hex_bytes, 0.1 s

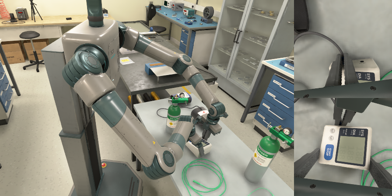R 320 886 804, 37 91 21, 49 0 -87, 120. L 392 888 866, -4 99 10, 48 11 -87, 7. Base. Camera 918, 2 56 83, 100 -4 0

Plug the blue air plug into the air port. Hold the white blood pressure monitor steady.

80080080080080080024F82E8017FF800800800FFF800800800
